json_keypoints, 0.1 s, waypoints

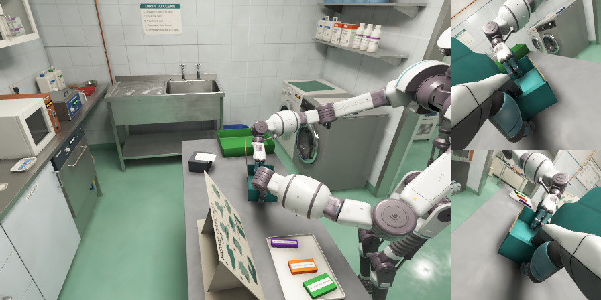R 738 -138 20, 3 12 -99, 5 99 12, 4, tips 22 50 151, 30 73 153, 6 75 154. L 738 77 22, 4 -10 -99, -8 99 -10, 38, tips 22 -30 152, 30 -89 154, 6 -87 154. Base. Camera 823 1062 843, 7 -87 -50, -100 -9 1
{"right": {"points": [734.2, -153.0, 139.1, 737.7, -150.1, 18.6, 738.8, -126.4, 21.6], "thumb": [22.3, 49.7, 150.9], "index": [30.2, 72.9, 153.0], "middle": [6.5, 75.2, 154.0]}, "left": {"points": [733.0, 89.0, 141.7, 735.7, 105.7, 19.4, 740.5, 48.3, 25.4], "thumb": [21.9, -29.8, 151.6], "index": [29.5, -88.6, 153.7], "middle": [6.3, -87.3, 153.6]}, "base": [0.0, 0.0, 0.000]}

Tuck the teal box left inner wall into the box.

{"right": {"points": [734.7, -152.1, 125.4, 737.7, -148.8, 5.1, 738.6, -129.0, 7.3], "thumb": [24.5, 68.0, 142.9], "index": [29.5, 60.3, 148.2], "middle": [6.6, 66.6, 150.3]}, "left": {"points": [738.4, 79.3, 139.7, 740.7, 94.4, 17.6, 745.2, 40.4, 23.2], "thumb": [21.1, -32.0, 153.4], "index": [29.5, -86.6, 154.7], "middle": [6.2, -84.5, 154.9]}, "base": [0.0, 0.1, 0.001]}
